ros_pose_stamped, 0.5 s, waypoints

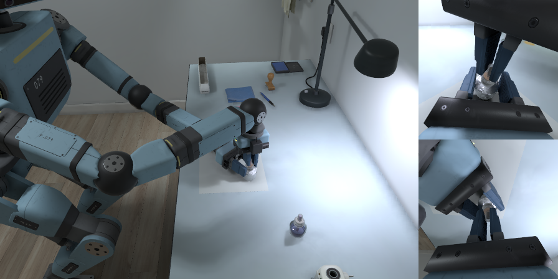R 770 -194 78, 0 0 -100, 96 29 0, 10. L 766 -190 44, 68 -71 -15, -72 -69 0, 44. Camera 664 -948 739, -2 79 -61, 100 -1 -4
right_pose: {position: {x: 0.7698, y: -0.1936, z: 0.0785}, orientation: {x: -0.596, y: -0.803, z: 0.002, w: 0.000}}
right_gripper: {position: 0.0102}
left_pose: {position: {x: 0.7661, y: -0.1898, z: 0.0435}, orientation: {x: 0.699, y: -0.299, z: 0.598, w: 0.255}}
left_gripper: {position: 0.0436}

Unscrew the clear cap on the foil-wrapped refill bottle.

right_pose: {position: {x: 0.7697, y: -0.1936, z: 0.0783}, orientation: {x: -0.596, y: -0.803, z: 0.002, w: 0.001}}
right_gripper: {position: 0.0252}
left_pose: {position: {x: 0.7659, y: -0.1897, z: 0.0436}, orientation: {x: 0.699, y: -0.298, z: 0.598, w: 0.256}}
left_gripper: {position: 0.0376}
